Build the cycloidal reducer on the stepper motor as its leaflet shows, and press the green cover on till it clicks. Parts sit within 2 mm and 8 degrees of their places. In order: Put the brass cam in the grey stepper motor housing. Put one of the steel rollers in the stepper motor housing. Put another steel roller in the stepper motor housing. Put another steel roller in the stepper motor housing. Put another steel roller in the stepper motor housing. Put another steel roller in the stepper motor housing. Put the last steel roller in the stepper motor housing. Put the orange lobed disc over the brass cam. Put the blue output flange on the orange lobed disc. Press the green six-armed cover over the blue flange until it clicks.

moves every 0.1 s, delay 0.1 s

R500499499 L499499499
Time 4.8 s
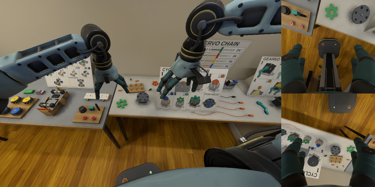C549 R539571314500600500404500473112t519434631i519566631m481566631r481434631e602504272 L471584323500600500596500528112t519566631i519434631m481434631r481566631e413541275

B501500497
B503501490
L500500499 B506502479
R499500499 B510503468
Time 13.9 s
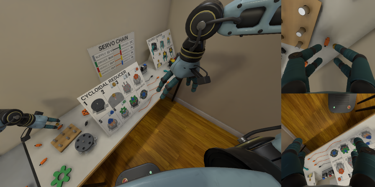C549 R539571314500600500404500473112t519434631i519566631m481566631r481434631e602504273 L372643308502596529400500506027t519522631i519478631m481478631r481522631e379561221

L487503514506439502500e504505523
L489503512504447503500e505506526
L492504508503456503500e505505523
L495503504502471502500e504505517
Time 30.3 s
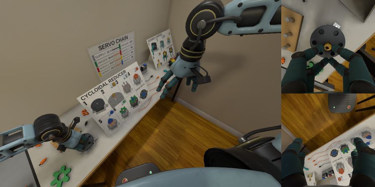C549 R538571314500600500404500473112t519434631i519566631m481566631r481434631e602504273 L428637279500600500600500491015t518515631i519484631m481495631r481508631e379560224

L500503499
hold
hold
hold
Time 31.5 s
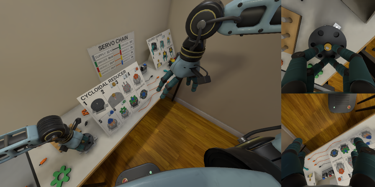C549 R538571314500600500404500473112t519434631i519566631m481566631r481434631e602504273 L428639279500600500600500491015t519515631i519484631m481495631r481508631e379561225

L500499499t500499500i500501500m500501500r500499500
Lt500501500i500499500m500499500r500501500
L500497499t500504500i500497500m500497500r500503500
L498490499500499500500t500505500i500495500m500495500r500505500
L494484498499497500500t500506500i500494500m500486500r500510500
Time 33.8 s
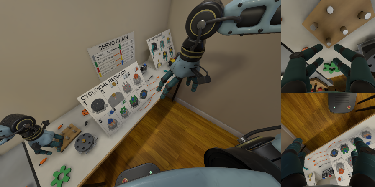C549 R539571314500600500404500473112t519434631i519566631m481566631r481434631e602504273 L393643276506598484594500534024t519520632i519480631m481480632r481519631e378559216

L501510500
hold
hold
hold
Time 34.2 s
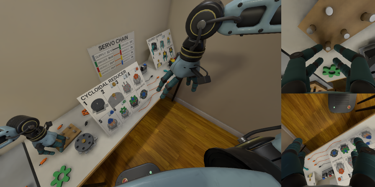C549 R539571314500600500404500473112t519434631i519566631m481566631r481434631e602504273 L394648277506598483594500534024t519520632i519480631m481480632r481519631e378561218

hold
Lt500494500i500505500m500506500r500494500
hold
Lt500494500i500505500m500506500r500494500
Lt500494500i500505500m500506500r500494500
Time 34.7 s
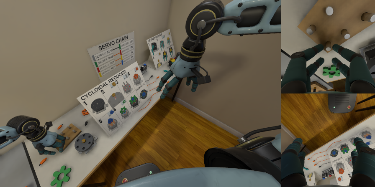C549 R539571314500600500404500473112t519434631i519566631m481566631r481434631e602504273 L394648277506598484594500534017t519516632i519483631m481484632r481516631e378561218

Lt500494500i500505500m500506500r500494500
Lt500494500i500505500m500506500r500494500
Lt500499499i500500499m500506499r500494499
Lt500496498i500505498m500503499r500497499
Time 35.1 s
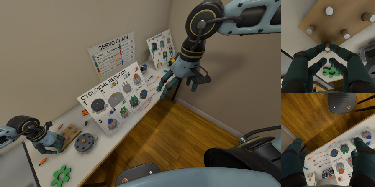C549 R539571314500600500404500473112t519434631i519566631m481566631r481434631e602504273 L394648277506598484594500534009t519511632i519486632m481491632r481509631e378561218

L501498499t500494498i500508497m500504498r500496498
L501489499
L504479499t500495498
L514472502500499501500
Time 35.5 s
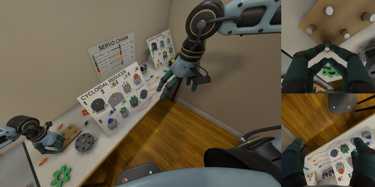C549 R539571314500600500404500473112t519434631i519566631m481566631r481434631e602504273 L394647277506598484594500534008t519510632i519486632m481493631r481507631e378560217

L528469505
L543468510e499494512
L555469513500500500500e501496524
L563472515
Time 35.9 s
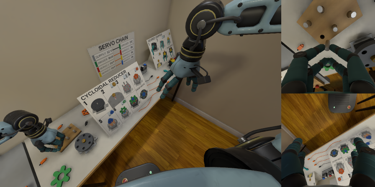C549 R539571314500600500404500473112t519434631i519566631m481566631r481434631e602504273 L400639278505599484594501534008t519510632i519486632m481493631r481507631e378559218

L567477515
L567483514
L565490512
L554500509
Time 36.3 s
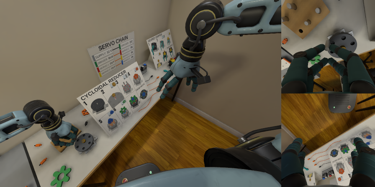C549 R538571314500600500404500473112t519434631i519566631m481566631r481434631e602504273 L420631283505599484594501534008t519510631i519486632m481493631r481507631e379559228

L540507505
L524509503
hold
hold
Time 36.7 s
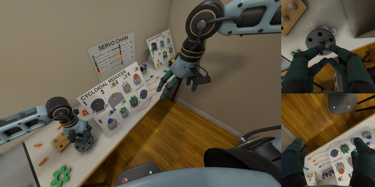C549 R538571314500600500404500473112t519434631i519566631m481566631r481434631e602504272 L433631286505599483594501534008t519510631i519486632m481493631r481507631e382561239

hold
hold
L500501499
L500503499
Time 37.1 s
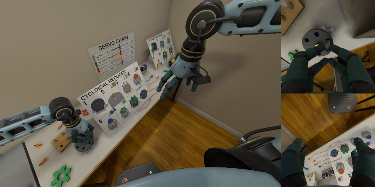C549 R539571314500600500404500473112t519434631i519566631m481566631r481434631e602504273 L435633286505599484594501534008t519510631i519486632m481493631r481507631e382562240

L500505499
L501506499
L501507499
L501507499
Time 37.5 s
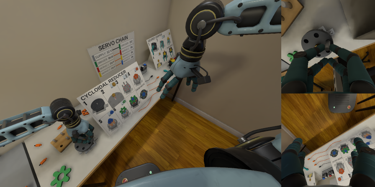C549 R539571314500600500404500473112t519434631i519566631m481566631r481434631e602504273 L435634286505599484594500534008t519510631i519486632m481493631r481507631e382562240

L501507499
L501506499
hold
hold
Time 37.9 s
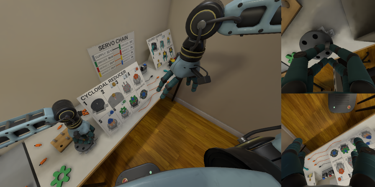C549 R539571314500600500404500473112t519434631i519566631m481566631r481434631e602504273 L435636286505598484594501534008t519510631i519486632m481493631r481507631e383563240

hold
Lt500497499i500506498m500502499r500498499
L500499500t500499500i500502500m500501500r500499500
Lt500501500i500499500m500499500r500501500
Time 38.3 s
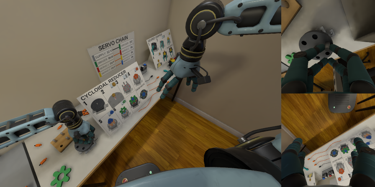C549 R538571314500600500404500473112t519434631i519566631m481566631r481434631e602504273 L435637286505599484594501534008t519510632i519486632m481493631r481507631e383563240

L500497499t500503500i500497500m500497500r500503500
L500490499t500505500i500495500m500495500r500505500
L498482499t500509499i500491499m500489500r500511500
L487481499t500507499i500496499m500490500
